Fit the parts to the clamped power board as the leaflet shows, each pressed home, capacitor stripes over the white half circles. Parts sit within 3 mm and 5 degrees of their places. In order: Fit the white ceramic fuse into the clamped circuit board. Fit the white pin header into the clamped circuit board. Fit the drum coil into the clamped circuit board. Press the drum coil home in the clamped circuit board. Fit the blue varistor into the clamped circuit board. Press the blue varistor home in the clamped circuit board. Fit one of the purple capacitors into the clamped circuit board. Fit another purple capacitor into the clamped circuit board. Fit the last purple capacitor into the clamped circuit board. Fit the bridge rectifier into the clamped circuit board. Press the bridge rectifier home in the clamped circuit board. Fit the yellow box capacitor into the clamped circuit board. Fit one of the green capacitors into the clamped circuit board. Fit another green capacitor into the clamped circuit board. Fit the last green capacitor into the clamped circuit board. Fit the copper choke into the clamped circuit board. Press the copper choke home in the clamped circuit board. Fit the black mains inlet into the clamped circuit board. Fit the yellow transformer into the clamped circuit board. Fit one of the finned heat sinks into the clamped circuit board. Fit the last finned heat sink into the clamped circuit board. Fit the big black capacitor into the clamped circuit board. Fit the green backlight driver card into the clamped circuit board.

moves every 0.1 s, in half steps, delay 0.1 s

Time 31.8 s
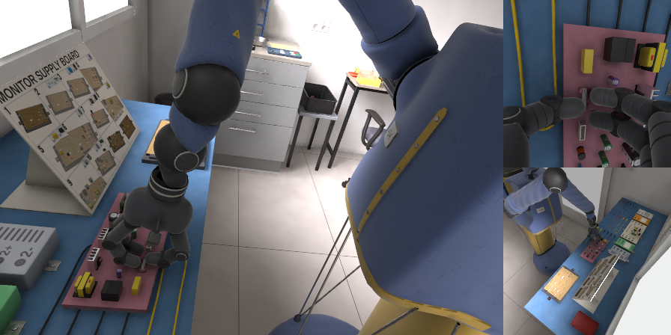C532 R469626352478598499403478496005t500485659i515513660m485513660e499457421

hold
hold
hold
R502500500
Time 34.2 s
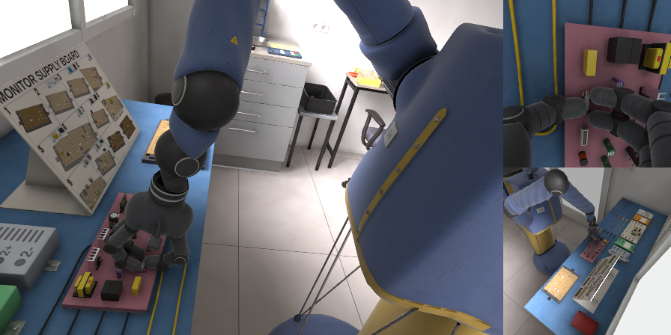C532 R469628352478597499403478496002t500488658i515512661m485512661e498459421

Rm500497498
R502496498
R502492498
R502486498
R502480498
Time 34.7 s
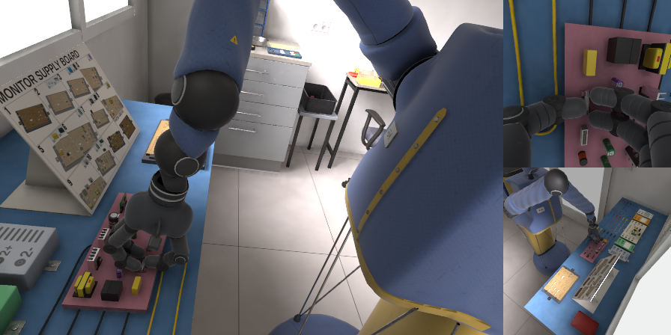C532 R469627352478598499403478496002t500488659i515512661m485512661e498459421

R502476500
R502476500
R502484500
hold
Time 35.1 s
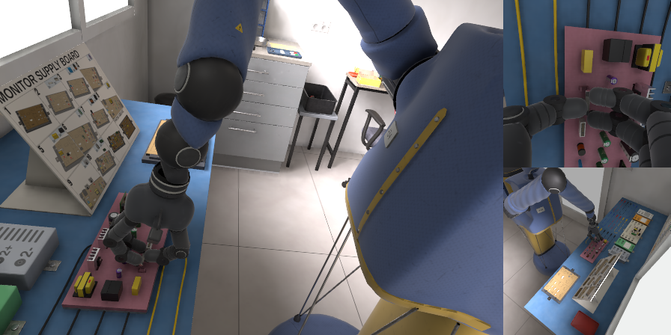C532 R469623352478597499403478496000t500489658i515511660m485511659e500456423

hold
R498478504500510500500
R500460514500520500500
R499458532500528500500
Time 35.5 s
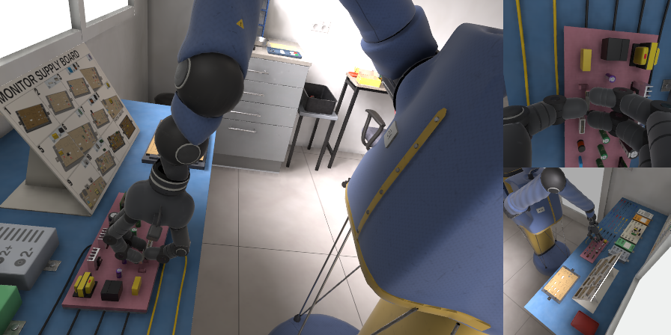C532 R469621352478597500403478499000t500489658i515511660m485511659e501455424

R497468547500534500500
R493478551500538500500e505490530
R495486549502538498500t500502498i500498499m500498499e503494524
R495490547502538498500e500498522
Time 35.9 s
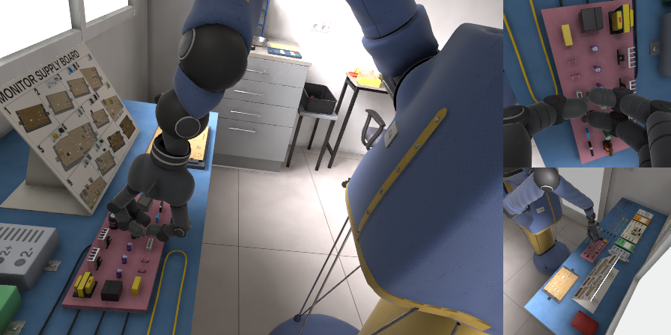C532 R468614362478597504405478523000t500489658i515511660m485511659e504451431

R495492545502538500500t500503498m500497499e497502525
R497494545502538500500e494506523
R497496545502538500500
R497498543502538500500
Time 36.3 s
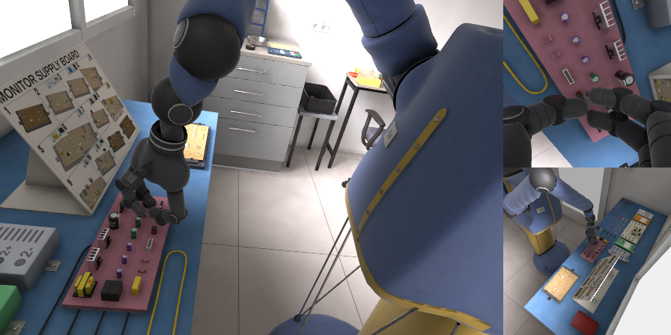C532 R467613372481598510415479548000t500489658i515511660m485511660e504450437

R496498541502538500500
R496498539502538500500
R496498539500538500500
R496498539500538500500e493508525
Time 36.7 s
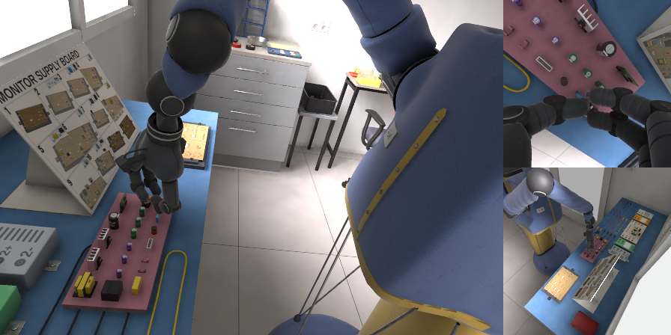C532 R466612382485598516432479570000t500489658i515511660m485511660e503452442

R496496539502538500500
R498496536502538500500
R496498537502538500500t500502499m500498499
R494498539502538500500
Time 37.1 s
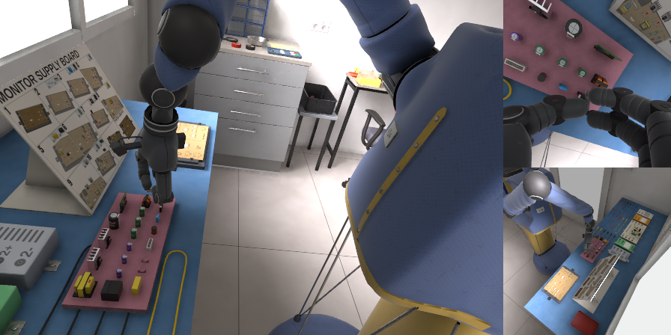C532 R465612390491598519455479587000t500489658i515511660m485511660e501453448

R496500537500538498500e483530548
R498500536500538500500e475544563
R498498538502538500500e480536556
R498498536502538500500i500499500e490524541
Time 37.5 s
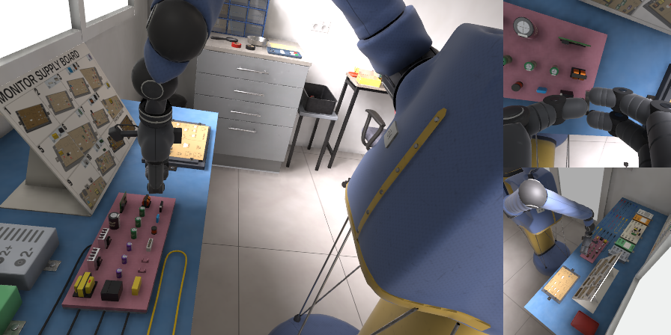C532 R464613399497598521481479596000t500489658i515511660m485511660e499458459

R496498535502538500500e496516535
R496498535502538500500e496516537
R496496537502538498500i500498499e496516541
R496498539502538498500e493526549
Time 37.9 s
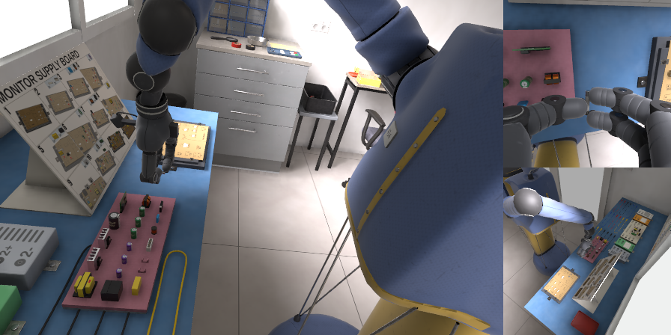C532 R463612407503598521510479597000t500489658i515511660m485511660e498462468

R496498539502538500500e487546568
R496498537500538500500
R498500538500538500500
R498498538502538500500
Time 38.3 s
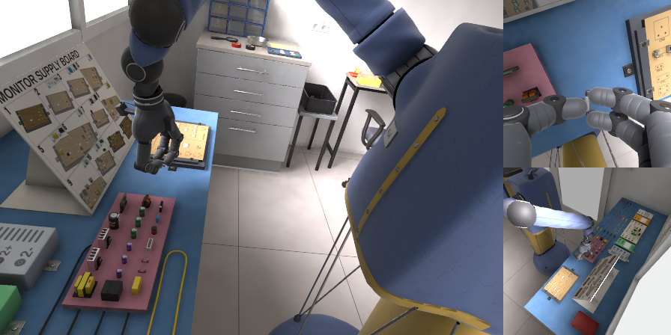C532 R462612416510598519537479591000t500489658i515511660m485511660e496469481

R498498538502538500500
R496498539502536500500
R494498541502538500500
R495498543500538500500
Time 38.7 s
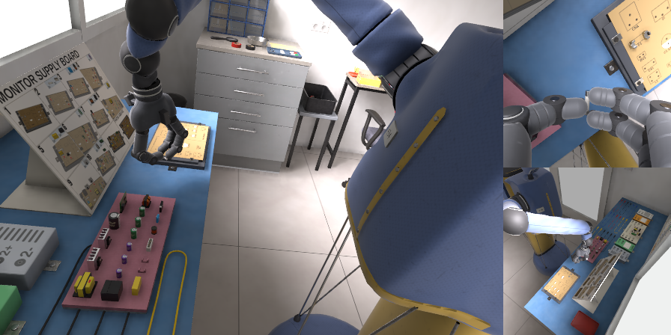C532 R461613425515598516561478577000t500489658i515511660m485511660e498473491

R497498543500538500500
R499498544500538500500e515518549
R497500545502538498500e515518547
R495502547502536498500e515522549
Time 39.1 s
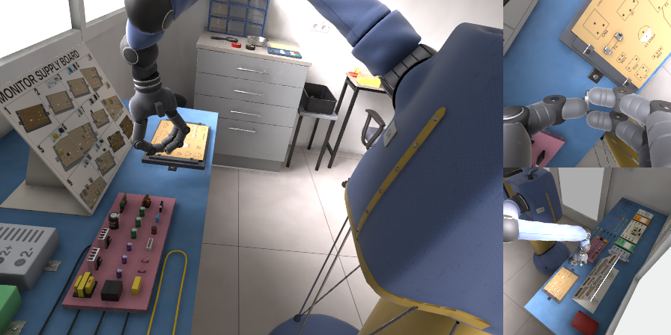C532 R460613434519598510580478556000t500489658i515511660m485511660e501476502

R495506549502538500500e518524552
R497508551500538500500e520526554
R497512551500538500500e522528554
R495522551500536500500
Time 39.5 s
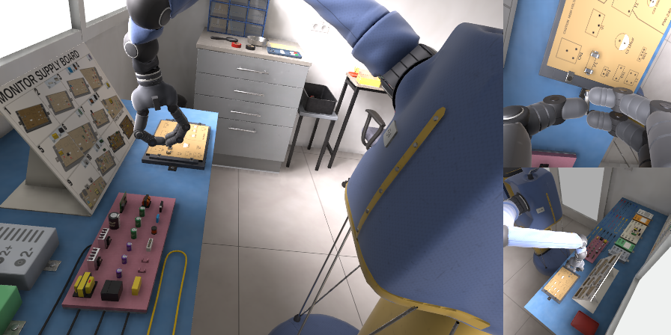C532 R459614445522597505592477531000t500489658i515511660m485511660e506481513

R495530545502534500500
R497534528502526500500
R501534512500516500500
R502520502500508502500
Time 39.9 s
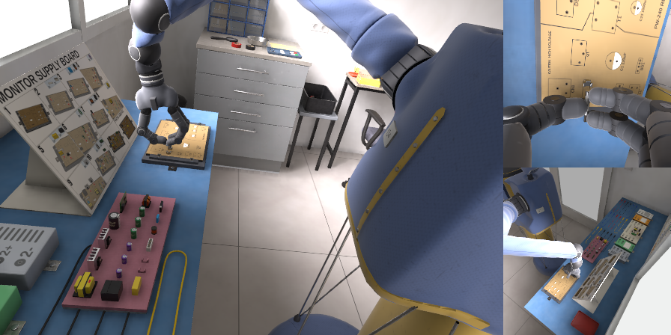C532 R457621454524597499597477508000t500489658i515511660m485511660e509488523

hold
hold
hold
hold
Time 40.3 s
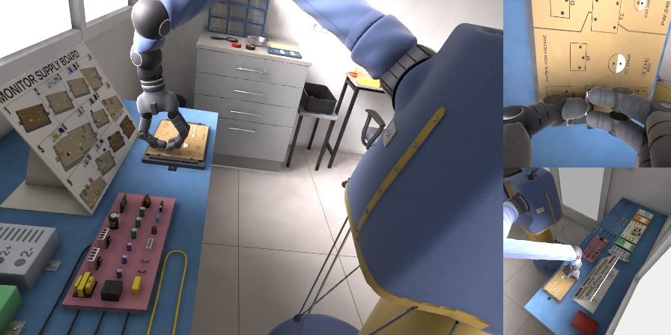C532 R457624455523597498597477504000t500489658i515511660m485511660e509490524

R506498497504498502500
R508498495508498501500
R509498493
R508500495
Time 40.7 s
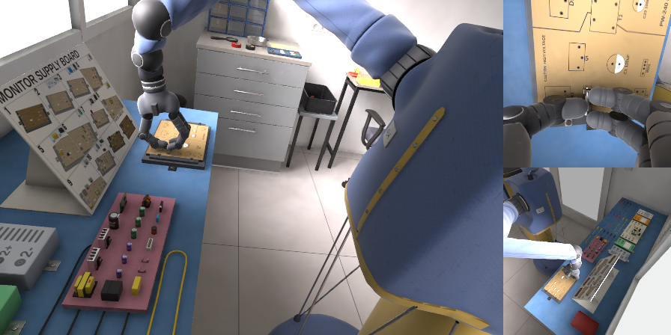C532 R458624455522598501597478504000t500489658i515511660m485511660e508489523

R506502497
R502502498
hold
hold
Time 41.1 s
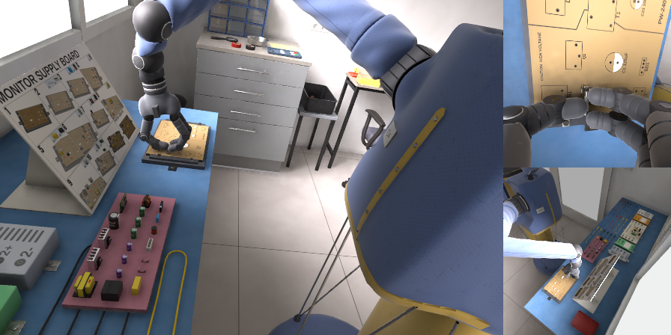C532 R459624454522597502597478504000t500488658i515510660m485510659e507490522

hold
R504500498498500500500
R504502500496502500500
R504502500496502500500
Rt500502499
